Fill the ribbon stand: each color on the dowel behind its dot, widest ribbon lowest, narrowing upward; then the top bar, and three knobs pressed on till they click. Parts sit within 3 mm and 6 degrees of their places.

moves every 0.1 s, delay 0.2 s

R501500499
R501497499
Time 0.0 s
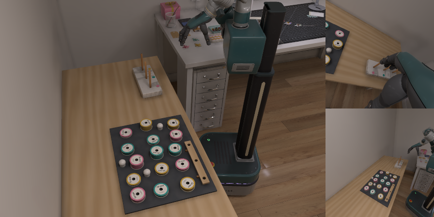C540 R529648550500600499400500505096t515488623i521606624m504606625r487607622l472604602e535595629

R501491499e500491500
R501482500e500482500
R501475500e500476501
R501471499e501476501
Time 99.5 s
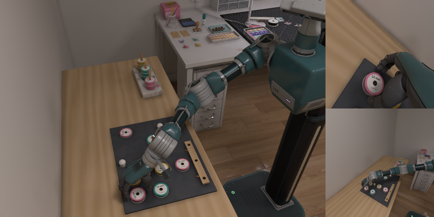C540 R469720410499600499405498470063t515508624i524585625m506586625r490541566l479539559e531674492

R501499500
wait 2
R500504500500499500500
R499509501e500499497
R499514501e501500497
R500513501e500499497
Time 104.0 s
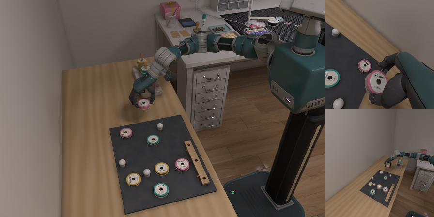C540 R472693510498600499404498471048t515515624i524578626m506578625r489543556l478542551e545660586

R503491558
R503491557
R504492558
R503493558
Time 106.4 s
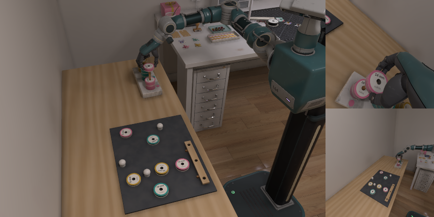C540 R475690574498600499404498472048t515515624i524578626m506578625r489543556l478542551e576637606

R502515499
R501521499
R502527499
R501530499
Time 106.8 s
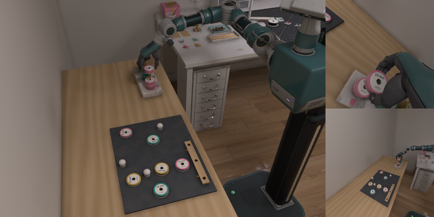C540 R475696574498600499404498472048t515515624i524578626m506578625r489543556l478542551e576638606

R501524499
R502515499
R502505500
hold
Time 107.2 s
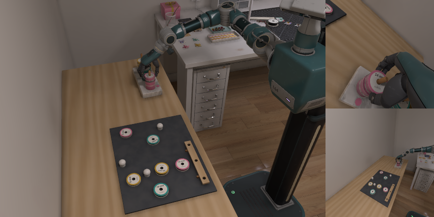C540 R475706574498600499404498472048t515515624i524578626m506578625r489543556l478542551e574639606

R501499499
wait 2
Rt501508499i500496499m500496499
R501499499500501500500t499500500i500499500m500499500
Rt500499500i500501500m500501500
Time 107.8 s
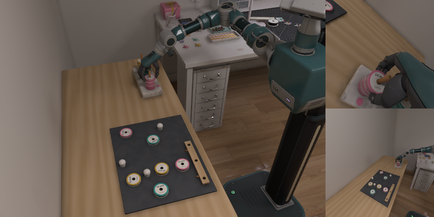C540 R475707574498600500404498472048t515515624i524578626m506578625r489543556l478542551e574639606

R501498499500500500500t500499500i500502500m500502500
R501490499t500499500i500503500m500503500
R501480499t500498500i500503500m500503500
R503475494t500495500i500506500m500505500r500499502l501498502
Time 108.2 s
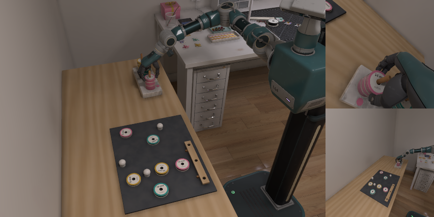C540 R475706574498600500404498472052t515512624i524579625m506580626r489543556l478542551e574639606

R505478487r500498506l500499503
R509485471501498500500r500499505l501498506
R513491456501496500500t501499500
R517496445500493500500r500500502l500500503
